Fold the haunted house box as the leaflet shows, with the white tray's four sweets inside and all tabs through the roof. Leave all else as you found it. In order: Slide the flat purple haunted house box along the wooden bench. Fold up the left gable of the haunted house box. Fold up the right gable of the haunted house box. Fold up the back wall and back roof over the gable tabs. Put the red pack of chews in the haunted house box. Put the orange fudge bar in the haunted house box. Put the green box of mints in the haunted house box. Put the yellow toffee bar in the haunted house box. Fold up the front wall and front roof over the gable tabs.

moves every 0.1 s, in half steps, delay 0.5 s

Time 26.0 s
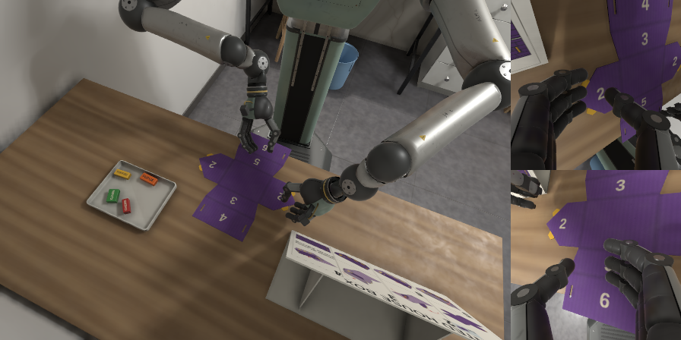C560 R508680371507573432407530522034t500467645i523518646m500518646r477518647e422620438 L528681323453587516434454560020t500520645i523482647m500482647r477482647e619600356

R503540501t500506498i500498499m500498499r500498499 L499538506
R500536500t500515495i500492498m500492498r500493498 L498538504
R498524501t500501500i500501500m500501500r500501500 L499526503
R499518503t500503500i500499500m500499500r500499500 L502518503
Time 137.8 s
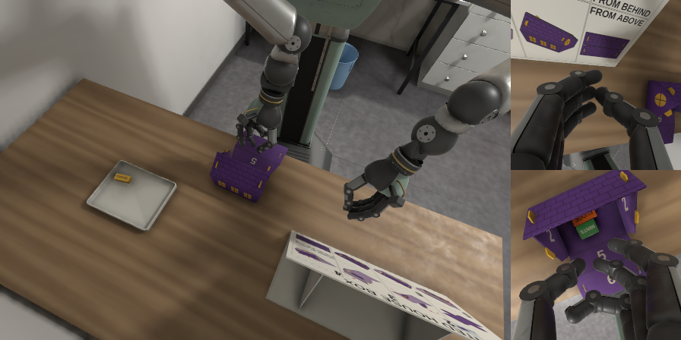C560 R503671365479595478424499565007t500479645i523523647m500504644r477479598e460559397 L560658312456586472414469540000t500508645i523498646m500493648r477495646e653574368

R498494501
R498464501500508500500
R497428502498520501500
R487412502499528503500
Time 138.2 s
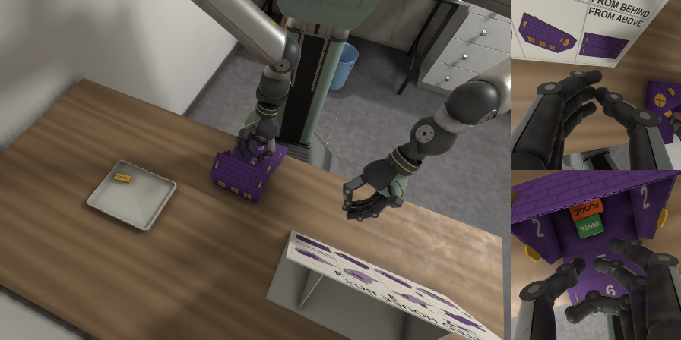C560 R503681365483595476418500558007t500479645i523523647m500504644r477479598e459566396 L560658312457586472414469540000t500508645i523498646m500493648r477495646e653574368

R467414498499532503500
R438442491499534503500
R411474485501532504500e462484526
R397492483501532504500e457494526
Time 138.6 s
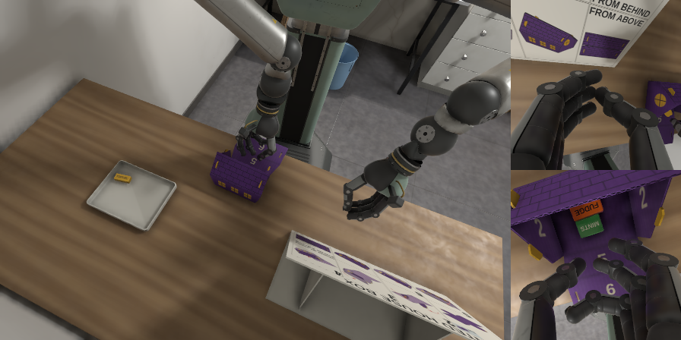C560 R503678365482595476420500560007t500479645i523523647m500504644r477479598e459564396 L560658312457586472414469540000t500508645i523498646m500493648r477495646e653574368

R398498484499530503500e456504525
R399498486498528504500e458508523
R398500484498528504500e462508523
R400504483498528504500
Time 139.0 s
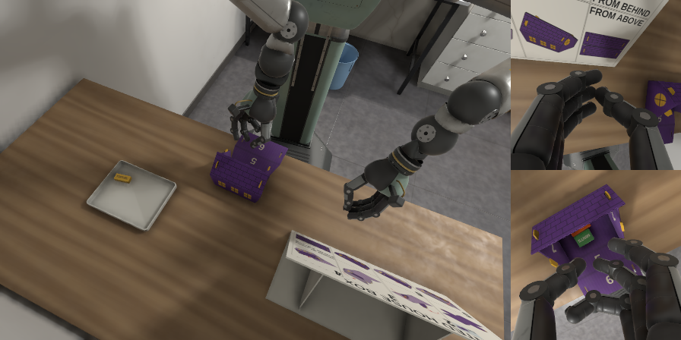C560 R496661364475595480436499576007t500479645i523523647m500504644r477479598e455554402 L560658312456586472414469540000t500508645i523498646m500493648r477495646e653574368

R400508483499528503500
R401518485499528503500
R401526485498530504500
R405532484498528504500
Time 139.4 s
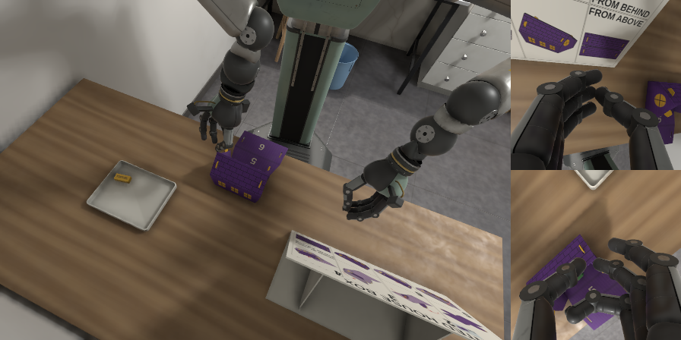C560 R473660360469594486455498589007t500479645i523523647m500504644r477479598e445554408 L560658312457586472414469540000t500508645i523498646m500493648r477495646e653573368

R405534484498528504500
R406536486498528504500
R406538486498528504500
R403538485498530504500e512542478
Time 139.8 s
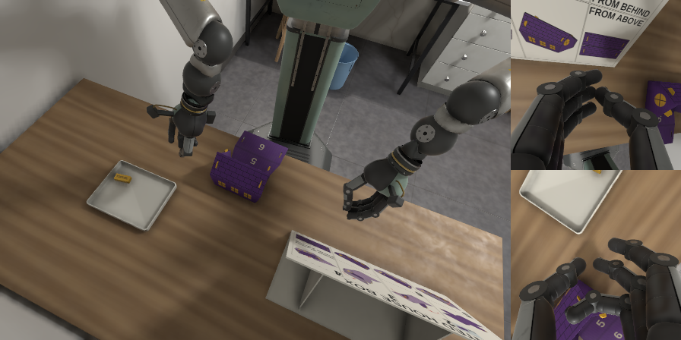C560 R451662356465593493475498597007t500479645i523523647m500504644r477479598e438557412 L560658312457586472414469540000t500508645i523498646m500493648r477495646e653574368

R409536486498528504500
R425528488498522504500
R441520491499518503500e510552486
R467508498498510501500
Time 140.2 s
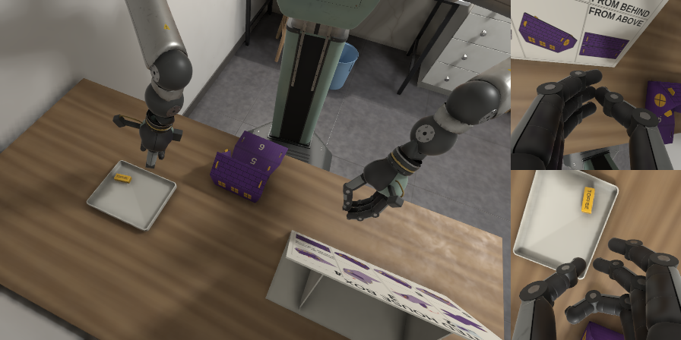C560 R430669352462592500497499600007t500479645i523523647m500504644r477479598e436565411 L560658312457586472414469540000t500508645i523498646m500493648r477495646e653574368

hold
hold
hold
R501500502
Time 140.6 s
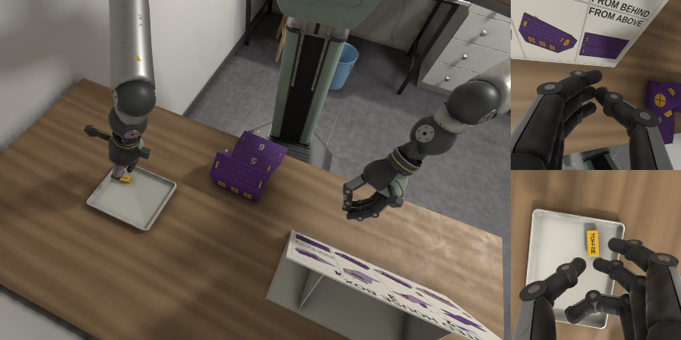C560 R410677349460592507517500598007t500479645i523523647m500504644r477479598e438574408 L560658312457586472414469540000t500508645i523498646m500493648r477495646e653573368

hold
Ri500507500m500506501
Rm500506500
Ri500507500m500506500
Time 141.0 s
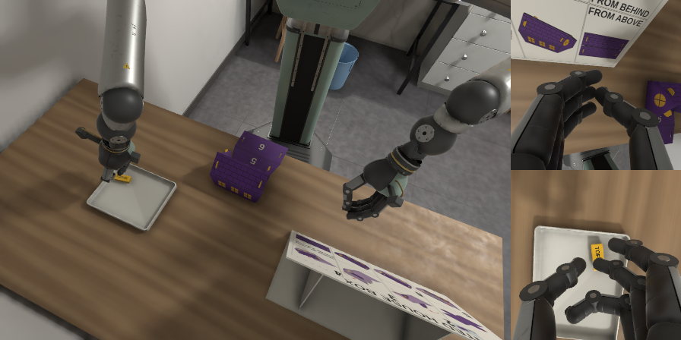C560 R406679348461591509522500598007t500479645i523523647m500504644r477479598e437578407 L560658312457586472414469540000t500508645i523498646m500493648r477495646e653574368

Ri500507500m500507501
Rm500508501
Rm500508501
Rm500508501
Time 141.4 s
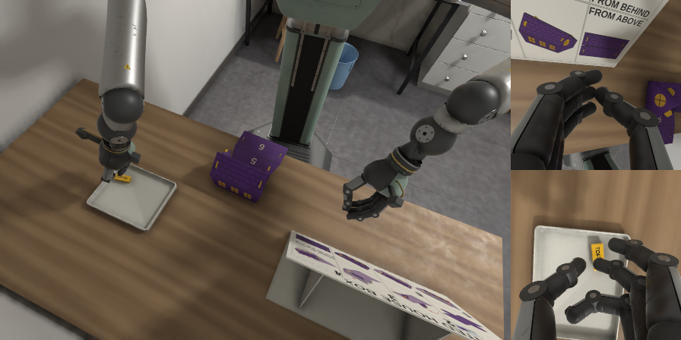C560 R406679348460591509522500598008t500479645i523524647m500505644r477479598e437578407 L560658312457586472414469540000t500508645i523498646m500493648r477495646e653574368

Rm500508501
Rm500508501
Rm500507501
hold
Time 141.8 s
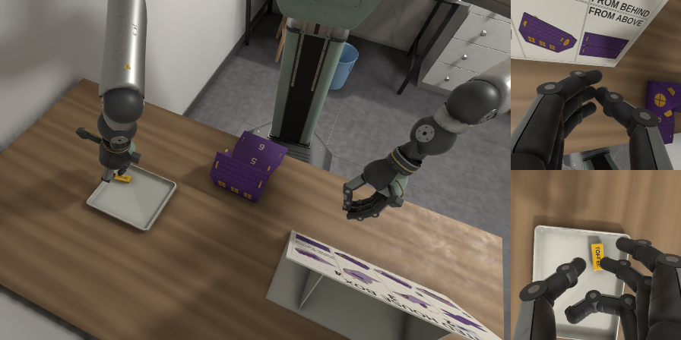C560 R406679348460591508522500598017t500479645i523533647m500513645r477479598e437578407 L560658312457586472414469540000t500508645i523498646m500493648r477495646e653574368

Rm500503500
hold
R499508503
R498530501500498500500
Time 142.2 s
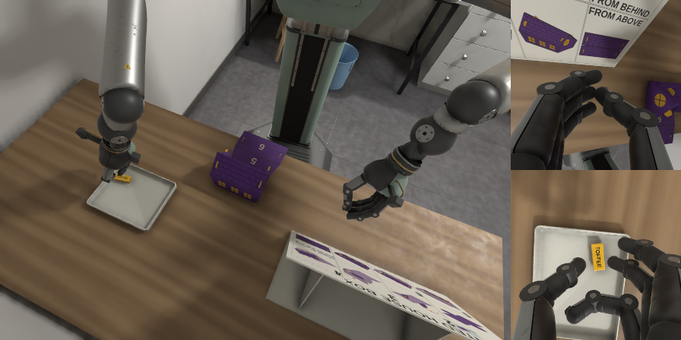C560 R406679348460591508522500598026t500479645i523534647m500523646r477479598e437578407 L560658312457586472414469540000t500508645i523498646m500493648r477495646e653574368

R497544502
R498546504500498500500e507546493
R498536504e506540498
R496526505
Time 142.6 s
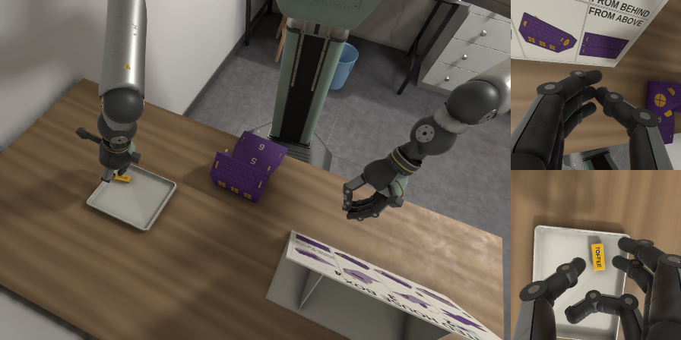C560 R406679348460591508522500598031t500479645i523534647m500527647r477479598e437578407 L560658312457586472414469540000t500508645i523498646m500493648r477495646e653574368

R499516503
R502514503
R501512502
hold
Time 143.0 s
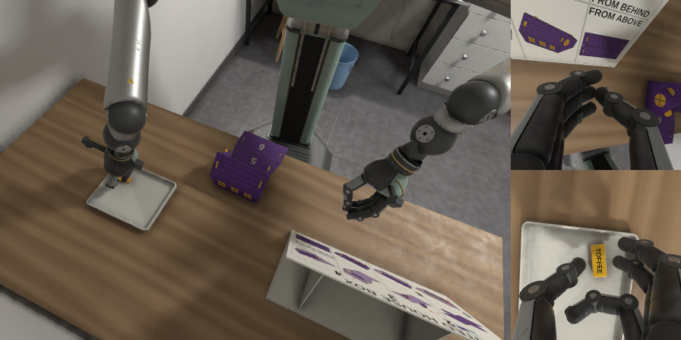C560 R406688348461591508520500598031t500479645i523534647m500528647r477479598e438584406 L560658312457586472414469540000t500508645i523498646m500493648r477495646e653574368

R501504504500498500500
Rt500498501
hold
R501502504m500500501
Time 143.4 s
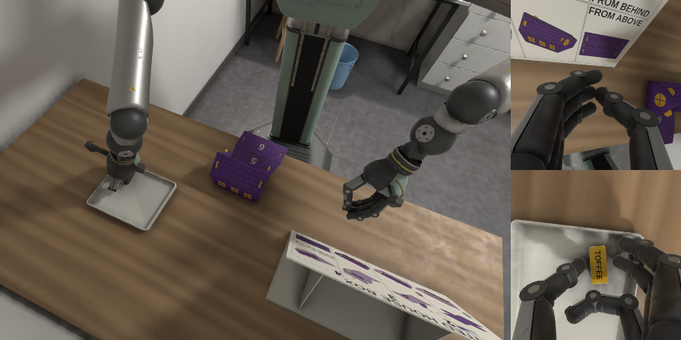C560 R406692348460591508520500598030t500479645i523534647m500528647r477479598e439588406 L560658312457586472414469540000t500508645i523498646m500493648r477495646e653573368

R501496504t500497502
R501492504
hold
Rt500501500
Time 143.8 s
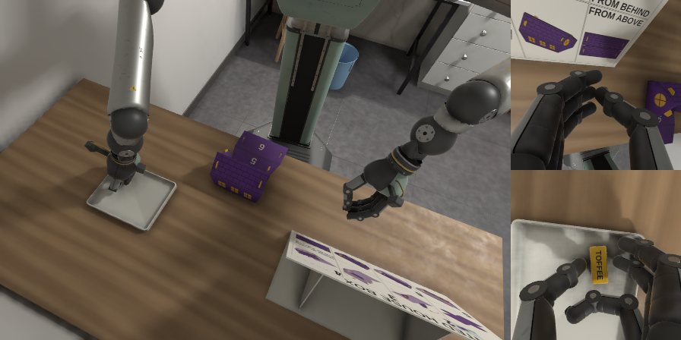C560 R406692348460591507519501598030t500479645i523534647m500528646r477479598e439588406 L560658312457586472414469540000t500508645i523498646m500493648r477495646e653574368

Rt500502499
hold
Ri500492500m500495501
Rm500493500
Ri500492500m500492500
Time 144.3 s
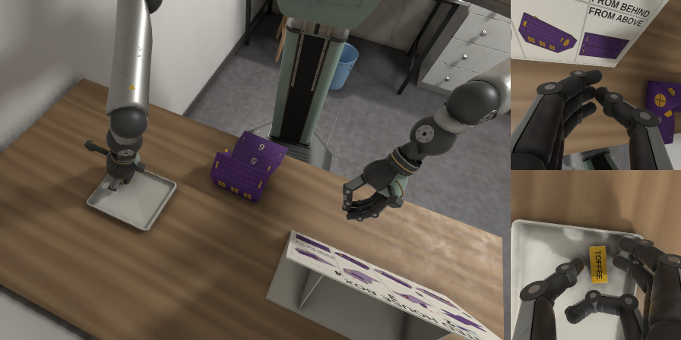C560 R406692348460591508519500598033t500477646i523534647m500528647r477479598e438587406 L560658312457586472414469540000t500508645i523498646m500493648r477495646e653574368

Ri500494500m500492499
Rm500492499
Rm500492499
Rm500492499
Rm500492498
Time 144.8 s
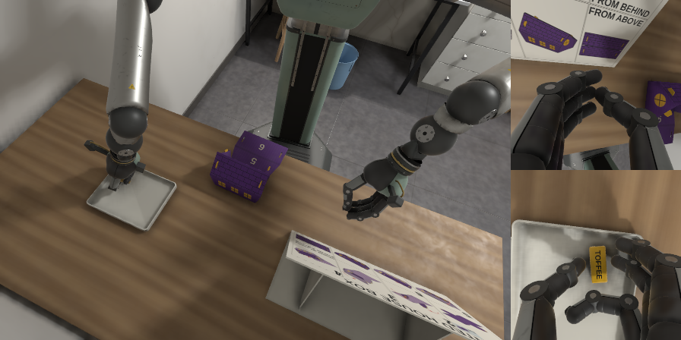C560 R406691348460591508519500598028t500479645i523529647m500525648r477479598e438587406 L560658312457586472414469540000t500508645i523498646m500493648r477495646e653573368

Rt500500499m500491497
Rt500501499m500491497
Rt500503498
Rt500506498m500494498
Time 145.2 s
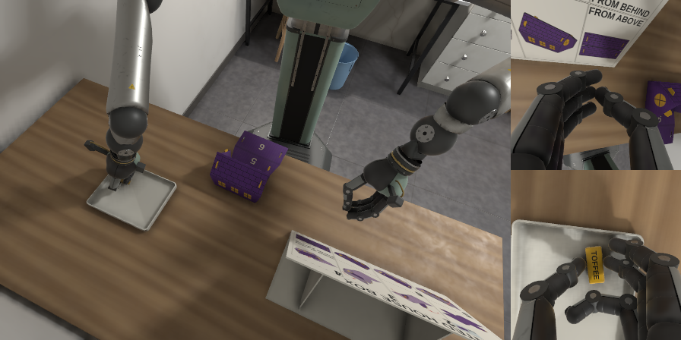C560 R406691348460591508519500598019t500479645i523523647m500516647r477479598e438587406 L560658312457586472414469540000t500508645i523498646m500493648r477495646e653573368

Rt500509497
R499488503t500511497
R501470502
R509454503
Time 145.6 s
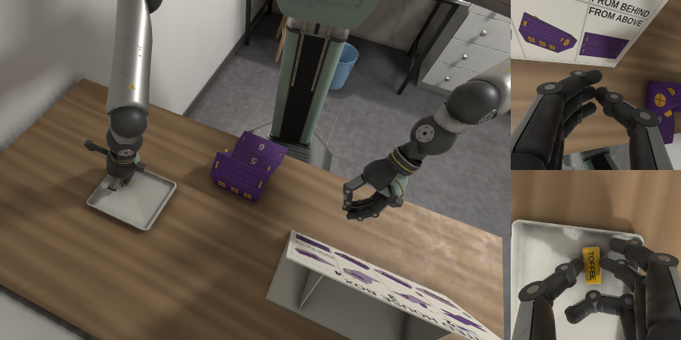C560 R406691348460591508519500598016t500476645i523523647m500511646r477479598e438587406 L560658312457586472414469540000t500508645i523498646m500493648r477495646e653573368

R526446509
R538450513
R547460516
R539476512
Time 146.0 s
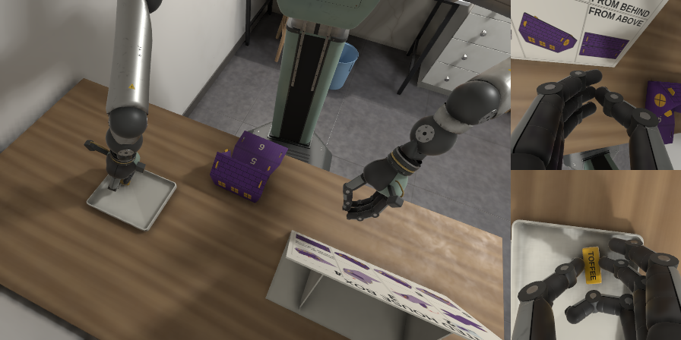C560 R406691348460591508519500598015t500478645i523523647m500511647r477479598e438587406 L560658312457586472414469540000t500508645i523498646m500493648r477495646e653574368

R519490507
hold
R499498503
hold
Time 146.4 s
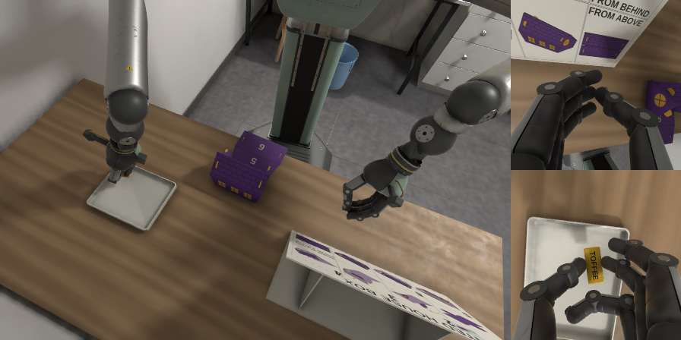C560 R410681349460591507519501598015t500480644i523523647m500513647r477479598e435579409 L560658312457586472414469540000t500508645i523498646m500493648r477495646e653573368

R522490507500494500500
R558474511502482499500
R585462515501474497500
R594458518501470497500
